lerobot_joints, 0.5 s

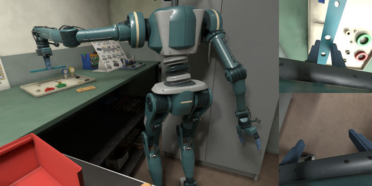R joints -42 7 26 56 10 -31 57, -156 -444 494, -27 -21 -94, -96 -5 29, 110. L joints 110 100 -99 61 81 -98 -97, 236 742 1014, 0 0 -100, -84 -54 0, 27. Torso joints 424. Base. Camera -870 368 1181, 93 -16 -34, -19 -98 -5
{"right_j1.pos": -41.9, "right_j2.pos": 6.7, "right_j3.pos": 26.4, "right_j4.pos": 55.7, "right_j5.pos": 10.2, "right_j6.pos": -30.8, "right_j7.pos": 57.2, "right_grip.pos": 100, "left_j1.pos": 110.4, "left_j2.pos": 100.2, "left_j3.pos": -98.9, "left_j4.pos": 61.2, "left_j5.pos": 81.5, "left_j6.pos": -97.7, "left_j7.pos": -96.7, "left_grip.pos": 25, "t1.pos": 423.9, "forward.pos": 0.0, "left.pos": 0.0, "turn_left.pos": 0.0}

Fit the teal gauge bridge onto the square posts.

{"right_j1.pos": -41.8, "right_j2.pos": 6.7, "right_j3.pos": 26.4, "right_j4.pos": 55.6, "right_j5.pos": 10.3, "right_j6.pos": -30.7, "right_j7.pos": 57.2, "right_grip.pos": 100, "left_j1.pos": 109.3, "left_j2.pos": 99.5, "left_j3.pos": -94.8, "left_j4.pos": 82.7, "left_j5.pos": 84.7, "left_j6.pos": -103.9, "left_j7.pos": -70.6, "left_grip.pos": 16, "t1.pos": 423.9, "forward.pos": -0.1, "left.pos": -0.1, "turn_left.pos": 0.0}
